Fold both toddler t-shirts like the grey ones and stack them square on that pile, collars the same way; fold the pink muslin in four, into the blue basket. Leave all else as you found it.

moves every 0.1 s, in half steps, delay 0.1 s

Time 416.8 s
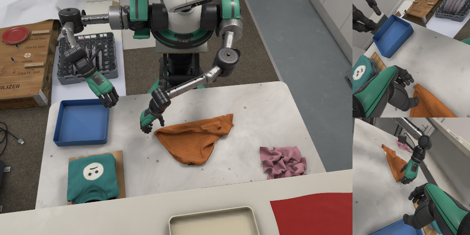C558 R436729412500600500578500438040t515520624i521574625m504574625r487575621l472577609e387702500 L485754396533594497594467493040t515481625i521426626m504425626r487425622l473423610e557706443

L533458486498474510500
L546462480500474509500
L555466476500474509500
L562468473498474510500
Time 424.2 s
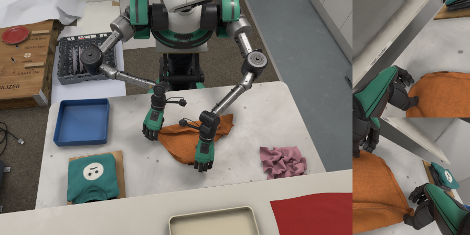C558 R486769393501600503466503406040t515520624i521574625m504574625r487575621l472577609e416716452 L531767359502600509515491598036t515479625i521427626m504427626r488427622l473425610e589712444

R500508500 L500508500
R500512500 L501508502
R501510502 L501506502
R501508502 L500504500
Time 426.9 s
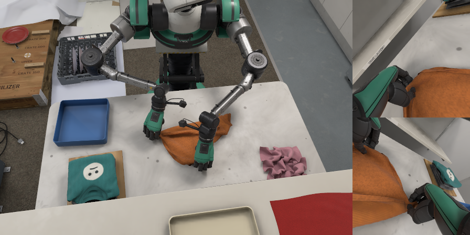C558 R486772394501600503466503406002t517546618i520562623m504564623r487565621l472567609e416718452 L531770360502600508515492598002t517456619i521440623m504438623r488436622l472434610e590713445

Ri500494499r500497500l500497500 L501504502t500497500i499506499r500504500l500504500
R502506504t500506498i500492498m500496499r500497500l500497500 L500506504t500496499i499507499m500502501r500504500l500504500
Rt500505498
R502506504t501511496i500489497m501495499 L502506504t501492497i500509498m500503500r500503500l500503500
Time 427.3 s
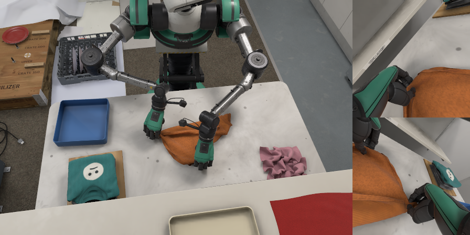C558 R486772394501600502466503406001t517545619i521561624m504562623r487561621l472562609e416718453 L531770360501600508515492598001t516456620i520441624m504440624r488441622l472439610e590713445

R502506504t501511495r500499500 L502506504t501493497m500503499
R500506504t501515494i500487496m500495499l500499500 L502506504t501488495i500511496m501505499r500502500l500502500
R502508504t501516492i499485495m500494498r500498500l500498500 Li499512496r500502500l500502500
R502506504i499484495m500494498 L500506504t502483492i499515494m501505498
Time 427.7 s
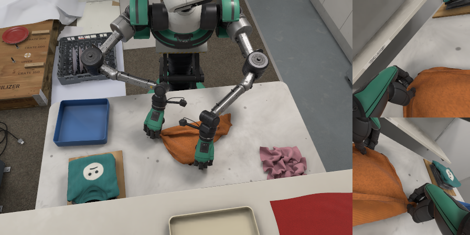C558 R486772395501600502466502406000t518546620i521562624m504560624r487559621l472561609e416718453 L531770361501600508515492598000t516456620i521441625m504443624r488444622l472442610e591713445

R503506505t501516492r500498500l500498500 Lt502482492m500505498r500502500l500502500
Ri499483494m500495498r500498500 L502506504t502481491i499516494m500506498
R500508504t501517492i499483494m500495499l500498500 L502506504t502481491i499517494
Ri499482494r500498500 Lt502480490r500501500l500501500
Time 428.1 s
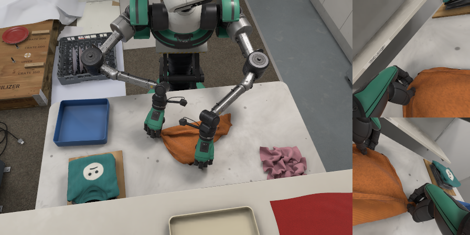C558 R487772395501600502466502406000t517547620i521562625m504557623r487557621l472559609e416718453 L531770361501600508515492598000t516455621i521440625m504444624r488446622l472444610e591713445

R500506504t501517491m501495498 Li500518493m500506497r500501500
Rt501518491i499481493m501494498r500498500l500499500 L501506502i499519493m500507497r500502500l500502500
Rl500498500 Lt502479490i499519493
hold
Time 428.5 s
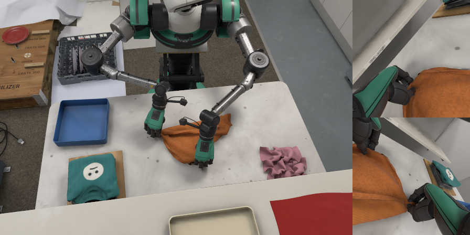C558 R487772395501600502466502406000t517547620i520562625m504557624r487555622l472557609e416718453 L531770361501600508515492598000t516455621i521441625m504445624r488447622l472445610e591713445

Ri500480493r500499500
Rt502519490m500494497 Lt503478489i499520492m501507497r500501500l501501500
hold
Rt501520490r500499500l500499500
Rm500494498
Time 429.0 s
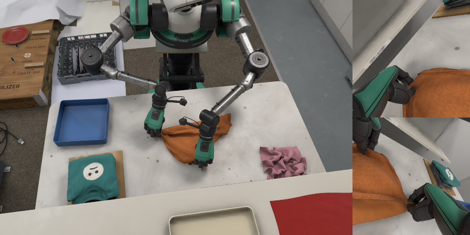C558 R487772395501600502466502406000t518547621i522561626m504556623r487553622l472555609e416718453 L531770361501600508515492598000t516455621i521441626m504445624r488449622l473447610e591713445

Ri498480492
R500506500 L501506502
R500498500503498501500t501520489r500499500 L501498502500498500500
R500486500501498502500i499479492m501494497 L504486503
R502468499498496501500 L506468504496498500500
R502452499498496501500 L508454507494496501500
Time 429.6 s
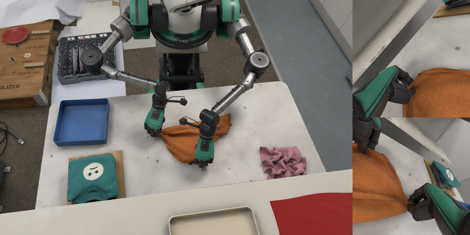C558 R487771395500600503467503406000t517547621i520562626m504555624r487552622l472555609e416717453 L532769362501600508514492599000t516455621i521441626m504445624r488449622l473447610e592713445

R503446501496494502500l500499500 L510446513494494501500
R504444498495492503500 L513444514491492500500
R504444498492492502500e496474500 L515444513489492501500
R504446500490492502500 L518446514489492501500
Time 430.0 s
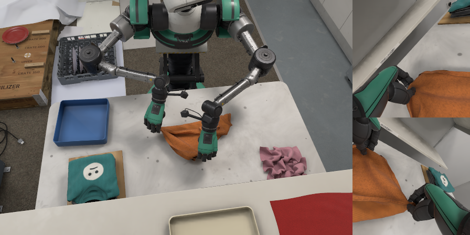C558 R487759395499600500471500404000t517547621i520561626m504555624r487552621l472554609e416714452 L534758364501600502510498599000t516455621i521441626m504445624r488449622l473447610e598709447

R504446500490490502500 L520448515489492501500e531474514
R505448497490490502500 L521448517487492502500
R505448497490490502500 L520448519487492500500
R506448499490490502500 L520448519489492501500
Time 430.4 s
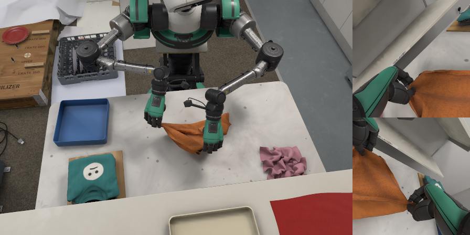C558 R488748394498600492478492403000t517547621i520561626m504555624r487552621l472554609e414709453 L538746367500600493504507600000t516455621i521441626m504445624r488449622l473447610e605704450

R506448499490490502500 L520448519489492501500
R506448499487492502500 L521446521487492500500
R508446498486492502500e496478502 L522446523486492498500r500501500
R508444498485490501500e495476504 L522444523486492498500
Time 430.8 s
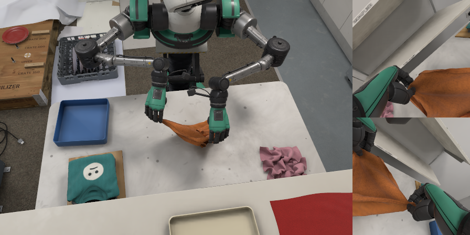C558 R490736393497599484485484402000t518547621i520561626m504555624r487552621l472554609e414705453 L542735371501599483498517598000t516455621i521440626m504445624r488449622l473447610e611700454

R510444498485490501500 L521444525484492499500
R510444498483490501500 L522444527484492499500e526478521
R513444498483490501500 L522444527486492498500
R512444497485490501500 L522444527486492498500
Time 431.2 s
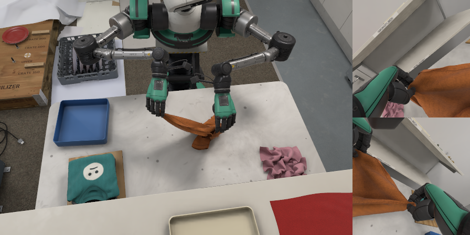C558 R492724392498596472493472404000t518547621i520561626m504555624r487552621l472554609e413701453 L547722376503596471492529595000t516455621i521440626m504445625r488450622l473447610e616696458

R512444497485490501500 L520444528484492499500
R512444497483490501500e499480503 L520444528484492499500
R512444497482490500500 L517444527486492498500
R510444498484490499500 L515444526485492496500
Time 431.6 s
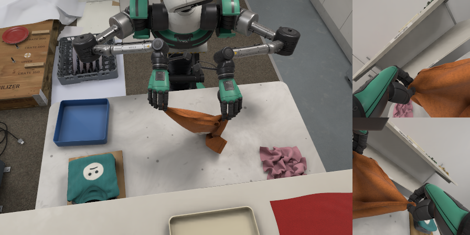C558 R495712391500592460500460408000t518548621i520561626m504555624r487552621l472554609e413698453 L552710381506591460487541590000t516454621i521440626m504445625r488450622l473447610e620693463

R506446499485492501500 L511444523485492496500e505476511
R506446499485492501500 L510444522486494498500
R506446499486492498500 L509446520488494497500
R505446497486492498500e496486506 L509446520488496497500
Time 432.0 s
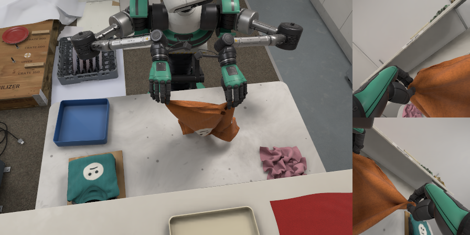C558 R497700390503587450506450414000t518548621i520561626m504555624r487552621l472554609e413695454 L555698386511586450483551584000t516454621i521440626m504445625r488450622l473447610e622689465

R504446498488494499500e498482505 L507446519488496497500
R504446498488494499500e500482504 L507444519488496497500
R504446498488494497500 L507448519488496497500
R504448498486494498500 L506448517488496497500
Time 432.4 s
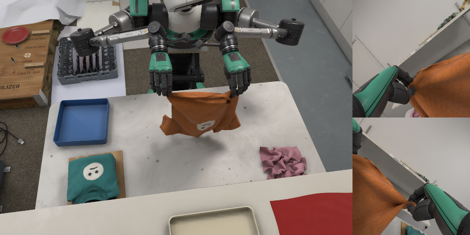C558 R498687389507581442510442419000t518548621i520561626m504555624r487552621l472554609e413691455 L556686390514581443482559579000t516454621i521440626m504445625r488450622l473447610e623685467

R504448498486492498500 L505448515488494497500
R502448499488492499500 L502448514489496496500
R500452500490494498500 L500452513489496496500
R503460501490496498500 L499460512490496498500
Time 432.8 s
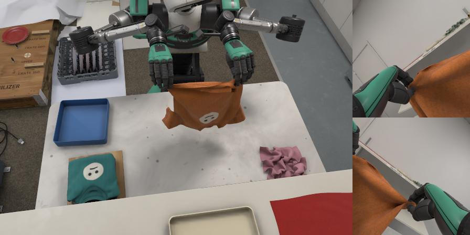C558 R499676388511576436513435426000t518548621i520561626m504555624r487552621l472554609e413689456 L558674394518575436481566572000t516454621i521440626m504444625r488450622l473447610e622682468

R501472502493496499500 L502472508493498499500
R500482500496498500500 L502482504e498488505
R500492500497500499500 L501490502497498499500i499521492
hold
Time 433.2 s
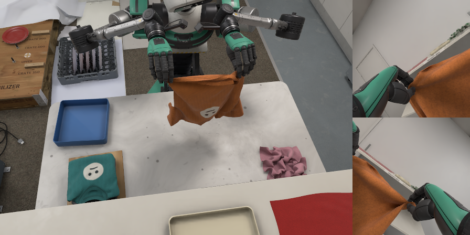C558 R499669388514572432514431429000t518548621i520561626m504555624r487552621l472554609e413688456 L558668395520571433480570569000t516454621i521440626m504444625r488450622l473447610e621679468

Ll500501500
Lt502478489m500508497
hold
hold
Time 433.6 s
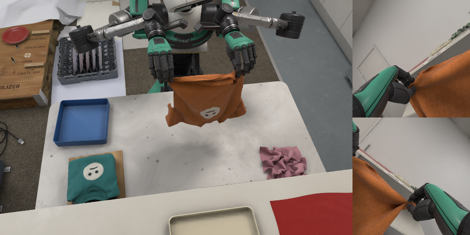C558 R499669388514572432514430430000t518548621i520561626m504555624r487552621l472554609e413689456 L558667395521571433480571568000t518454621i525441626m504446624r488450622l473447610e621679468

Lt501477488i495521491r500501500l500501500
Lm501507496
hold
R500498500 Li491518493 B494500501
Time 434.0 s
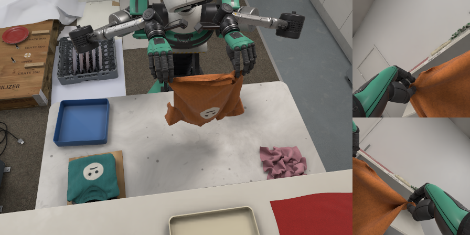C558 R499669388514572432514430430000t518548621i520561626m504555624r487552621l472554609e413689456 L558667395521571433480571568000t518453621i529444626m504447625r488450622l473448610e621679468

B483499504
L500496509i490517493r500501500 B469498506
Li492519492m500508497l500501500 B457497509
B448496511
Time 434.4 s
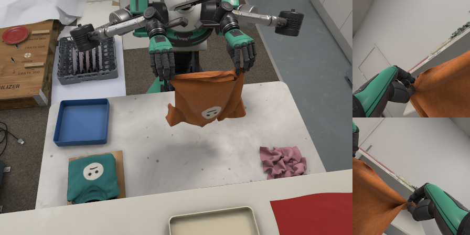C558 R500670394515572432515431429000t518548621i520561626m504555624r487552621l472554609e413689462 L559668401521571433479570568000t517452621i526443626m504446624r488451622l473449610e621679476

Li495521491 B443495512
Lm501508496 B441495512
Li494521491 B442496512
Lt503478489 B448497510
